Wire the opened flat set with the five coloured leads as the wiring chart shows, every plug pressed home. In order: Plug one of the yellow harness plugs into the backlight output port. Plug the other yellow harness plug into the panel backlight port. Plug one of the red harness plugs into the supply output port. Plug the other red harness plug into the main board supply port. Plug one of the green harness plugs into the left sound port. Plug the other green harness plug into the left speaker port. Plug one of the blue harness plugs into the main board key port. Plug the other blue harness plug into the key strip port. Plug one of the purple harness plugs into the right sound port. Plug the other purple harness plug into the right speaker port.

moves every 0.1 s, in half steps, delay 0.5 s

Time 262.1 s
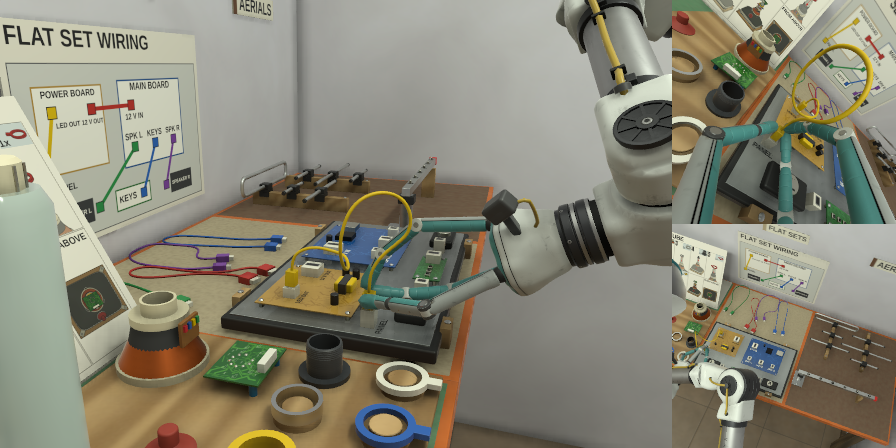C516 R510560389417542536528476593007t500482700i509500698m498504699e583472431

Rm492503505
Rm501503503
Rm512502501
Rt500501500m512500498
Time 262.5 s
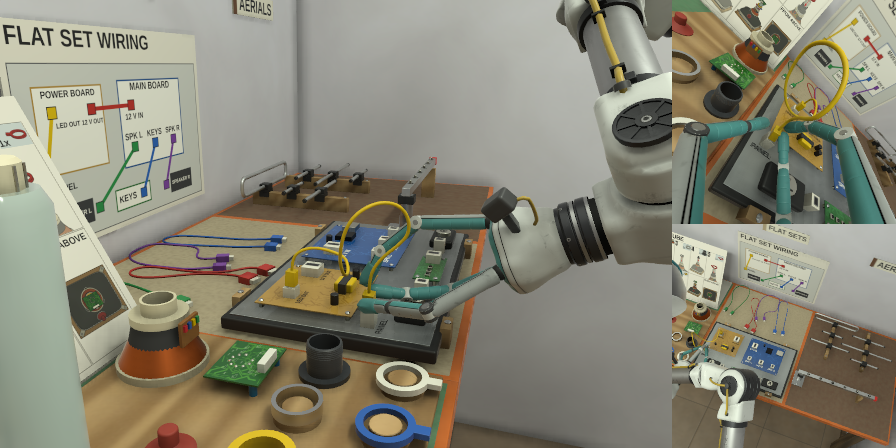C516 R510559390417542536529476593017t500469698i509503699m495502697e583472431

Rt500502500m505498498
Rm500498498
Rm498498499
R503498497m497497498
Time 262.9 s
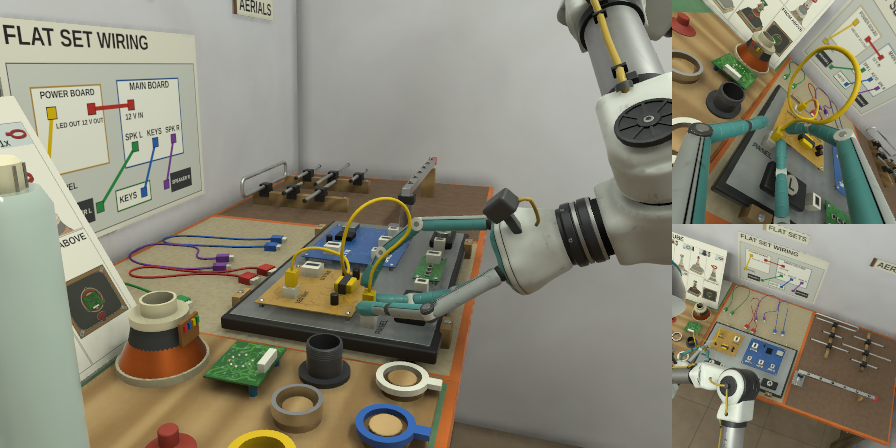C516 R510560389417542536528476593024t500470700i508504700m484506702e583472431

R509494496m497497498
R518488494m498496498
R532478487
R546468481m502498501
R563458471t500501500m502502502
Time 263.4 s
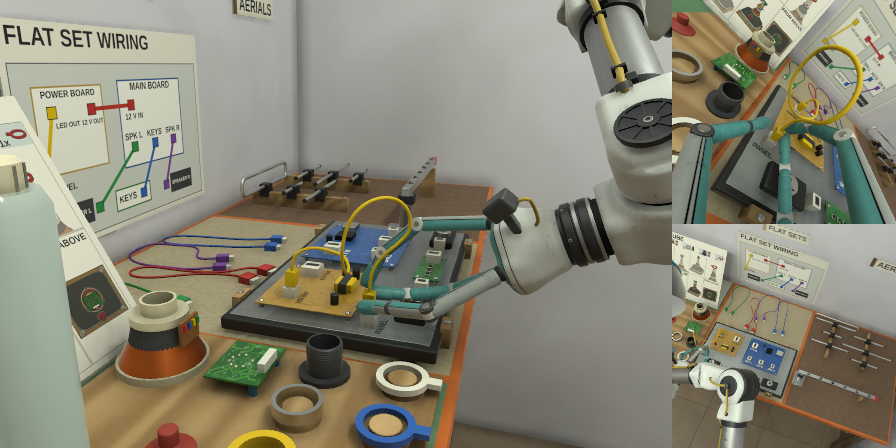C516 R510560389417542536528476593017t500472700i508504700m493505700e583472431

R573452465e516466477
R557460469t500501499m501502500
hold
R515490491
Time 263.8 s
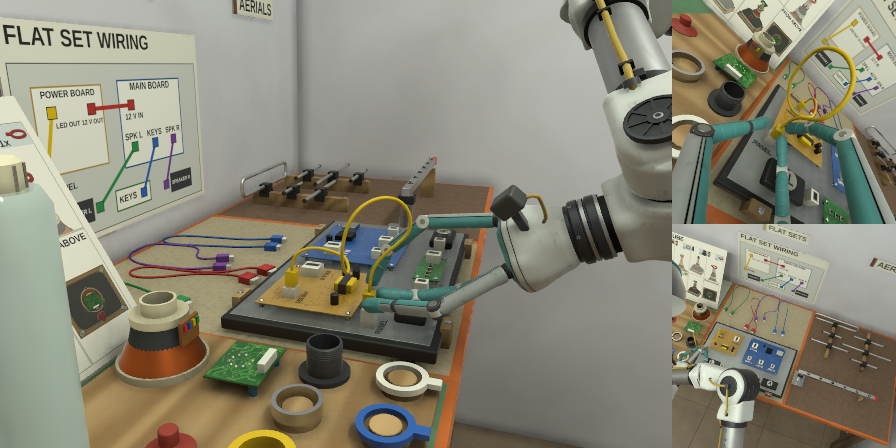C516 R512558389417542536528476593018t500472700i508504700m490501698e584471431

hold
hold
hold
hold
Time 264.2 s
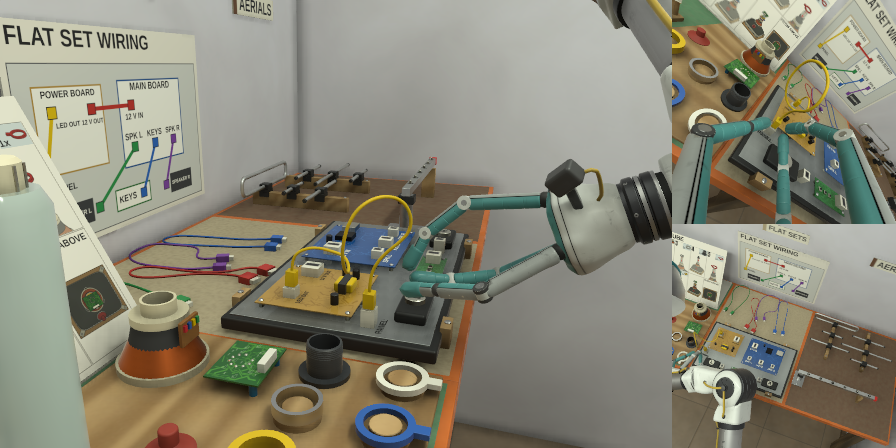C516 R522552384417542536528476593017t500473700i508504700m492504700e586466428

R513486522486504482500
R526472546471508466500
R529462567459512450500
R525464574452514445500
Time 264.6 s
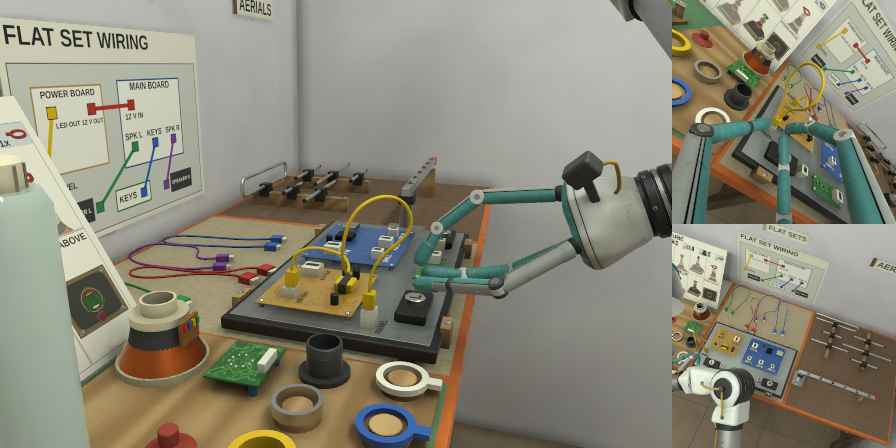C516 R524551383417542536528476593016t500474699i508504700m493504699e587465427

R512474575451516440500
R499482576452518438500
R487494575454520437500
R476500572456522435500
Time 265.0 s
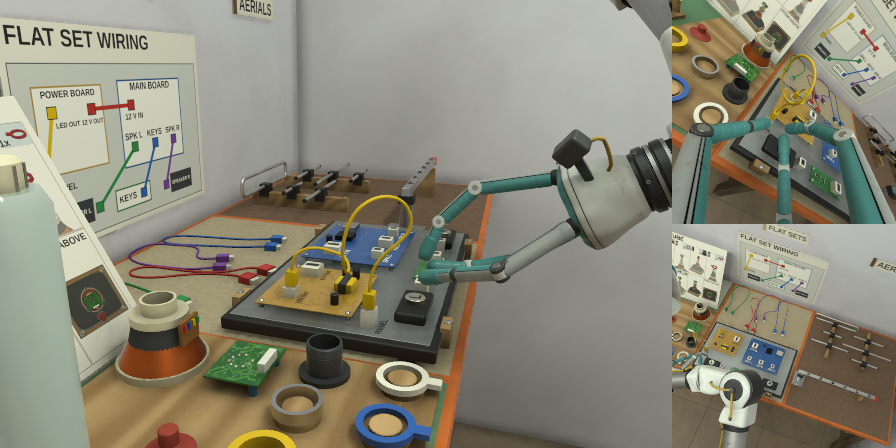C516 R526549387423553535529480594016t500474699i508504700m493504699e588464434

R466510570458524436500
R460516570461526434500
R452524575463526433500
R450528574467524436500
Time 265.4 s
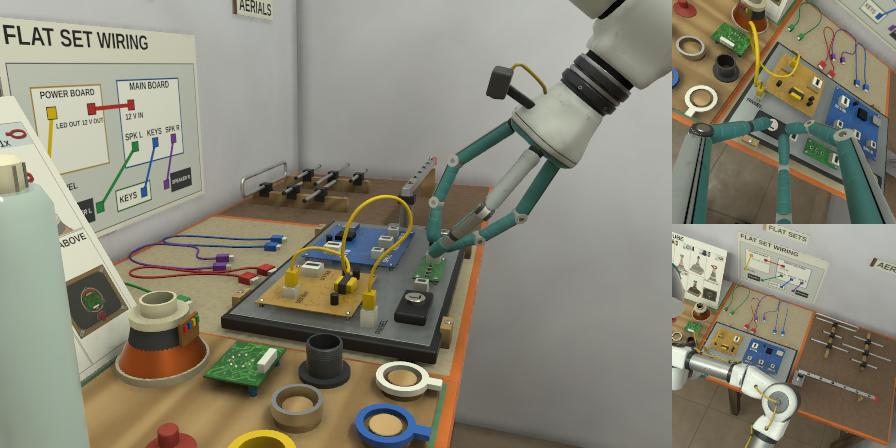C516 R530548398448582523533495594016t500474699i508504700m493504699e594467461

R464522555476518455500
hold
R496502509496504491500
hold
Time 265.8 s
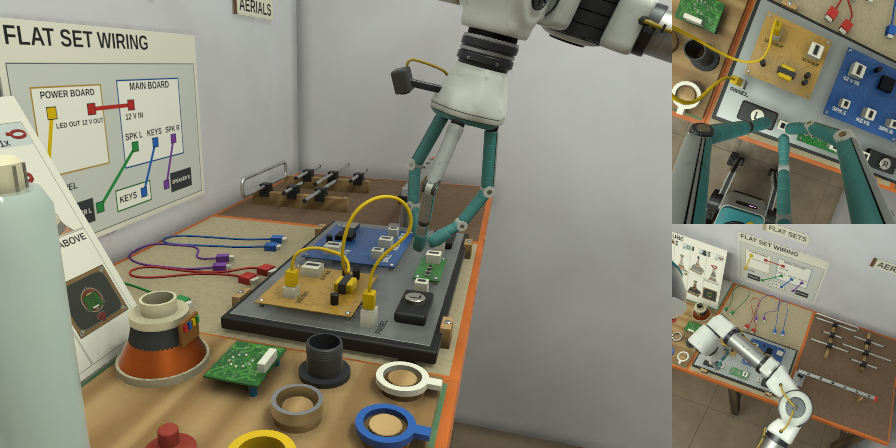C516 R527551409483598507545502589016t500474699i508504700m493504699e595478473

hold
hold
Rt500489500i498499500m502499500
hold
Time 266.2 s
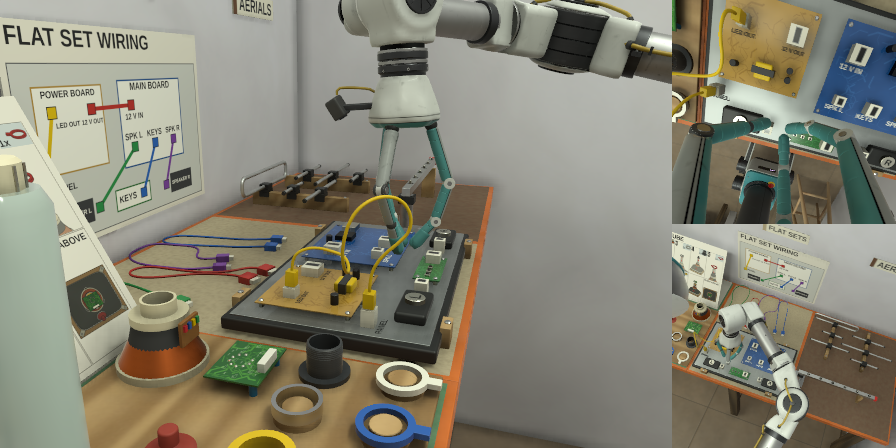C516 R523554417507600495554501584016t500474699i508504700m493504699e591489472

Rt500492500
hold
hold
hold
